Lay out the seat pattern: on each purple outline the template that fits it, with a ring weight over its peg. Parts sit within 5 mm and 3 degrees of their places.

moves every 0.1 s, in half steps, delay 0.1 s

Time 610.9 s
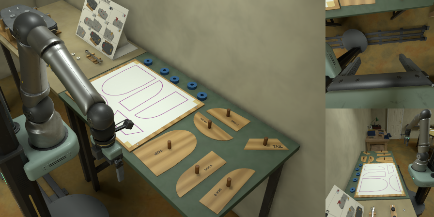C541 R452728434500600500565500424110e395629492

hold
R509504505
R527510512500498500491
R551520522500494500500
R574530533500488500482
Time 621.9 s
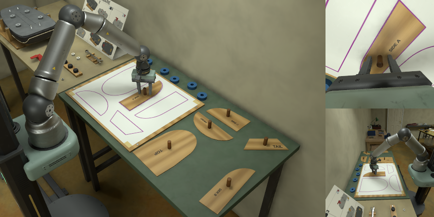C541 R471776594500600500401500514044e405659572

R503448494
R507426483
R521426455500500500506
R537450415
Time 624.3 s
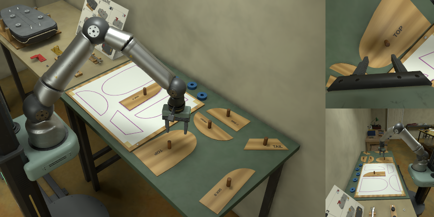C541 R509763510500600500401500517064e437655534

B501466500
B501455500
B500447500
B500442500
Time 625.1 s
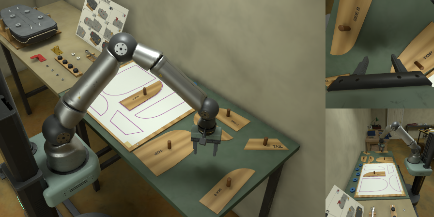C541 R540763474500600500401500517064e468655499

B501444500
B500451500
B500460500
B501470500
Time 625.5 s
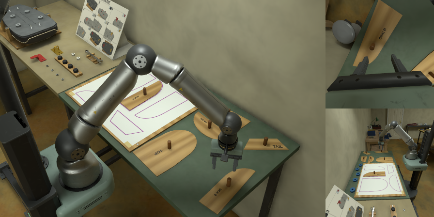C541 R555763458500600500401500517064e482655483

B501481500
hold
hold
hold
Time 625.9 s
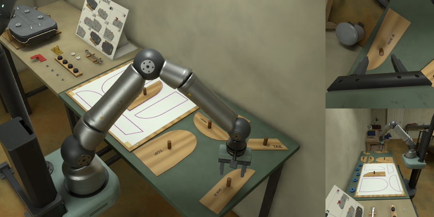C541 R558763455500600500401500517064e486655479

hold
hold
hold
R496530497
R492558497
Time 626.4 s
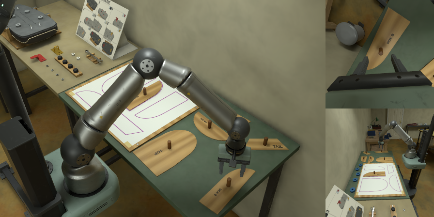C541 R558763455500600500401500517064e487656479

R494566497
R498554500
R498536500
R500518500500500500460
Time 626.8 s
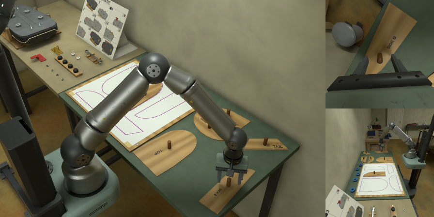C541 R557776454500600500401500517064e491661480

R500508500500500500460
R502504500500500500460
hold
hold
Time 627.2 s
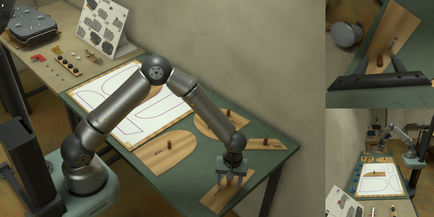C541 R557778454500600500401500517064e492662480

R500500500500500500460
R500500500500500500474
hold
hold
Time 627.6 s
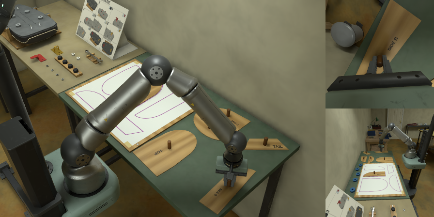C541 R557778454500600500401500517015e492662480

hold
R500482500
R498460502
R495432507
R489416521500498500500
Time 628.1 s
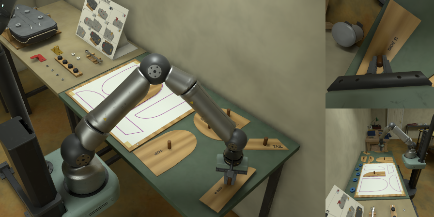C541 R557772454500600500401500517015e488657480

R470422554500488500500
R453444586500476500500
R444470603500452500500
R442490605500430502500
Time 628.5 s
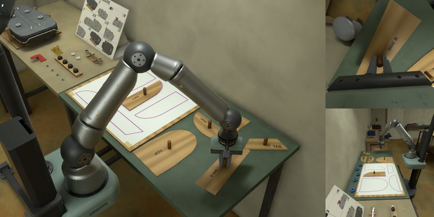C541 R549757468501600500400501503015e473647483

R443500601500420502500
R447502597500414500500
R449500596500412500500
R450500594500412502500
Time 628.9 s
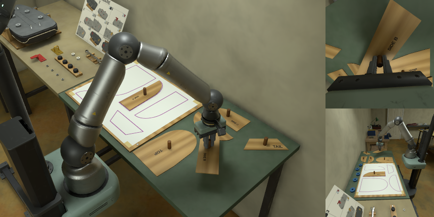C541 R537757490501600500418500443015e464642485

R450500594500412502500
R448500593502412500500
R448500593502412500500
R449500596500412500500
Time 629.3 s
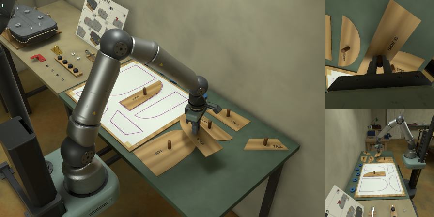C541 R525757511500600500472500404015e460641486

R449498596500412500500
R448498593500412500500
R450500592500412500500
R450500594500412500500
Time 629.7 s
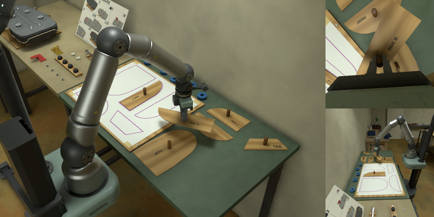C541 R514757532500600500538500408015e457641490

R447500595500414500500
R445500597500416500500
R444504605500426500500
R444512607502440500500
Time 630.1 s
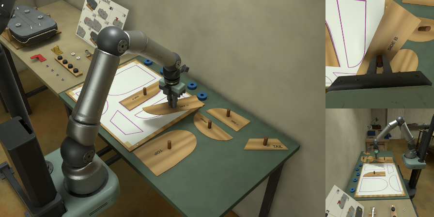C541 R502757553500600499586499450015e457645497

R451538588502462500500
R465560559500484500500
R483562532500496500500
R497550510
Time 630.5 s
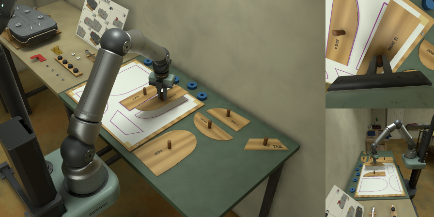C541 R492767570500600499596500472015e458653507

R502526500
R500508500
hold
R500500498
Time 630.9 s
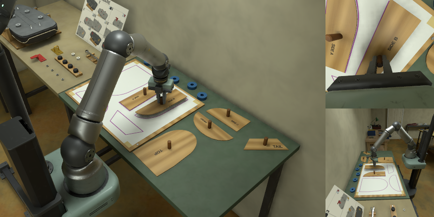C541 R492772570500600500596500472015e459655509

R502502498
R502512500
R500522500
R500522500
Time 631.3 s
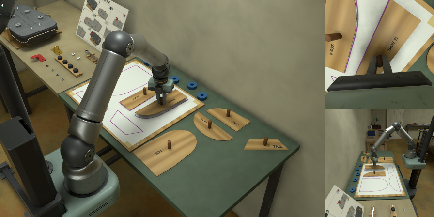C541 R492773570500600500596500472015e460656510

R500512500
hold
hold
R500500500
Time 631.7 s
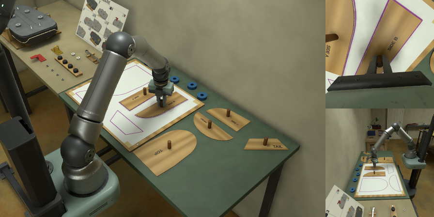C541 R492776570500600500596500472015e460657510

hold
R500500500500500500529
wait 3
R500498500
R500484500
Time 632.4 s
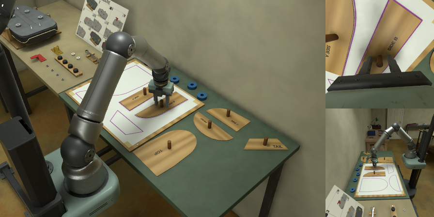C541 R492776570500600500596500472044e460657510

R502464498
R509438493
R524422487500502500503
R557436468502508500500
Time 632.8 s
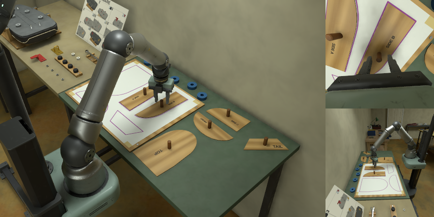C541 R494766569500600500596500472045e459652505

R591462449504512501504
R606484439504520499500
R608494437507526497506
R608500437507530495500
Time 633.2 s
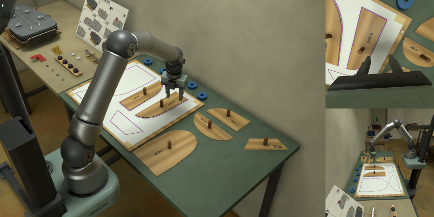C541 R513758558501600503592500460057e466650497

R612500438507532495505e535510481
R610500440507532495500
R610502438507532495500
R611500436507532495500
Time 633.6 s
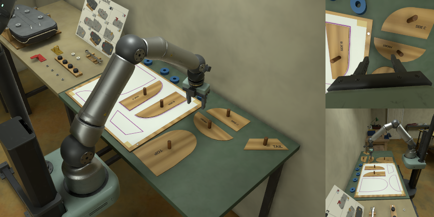C541 R538758545506600507580500440062e475653492

R610500438507530495500
R612500438505530493500
R613500436505532493503
R610500438505532493500
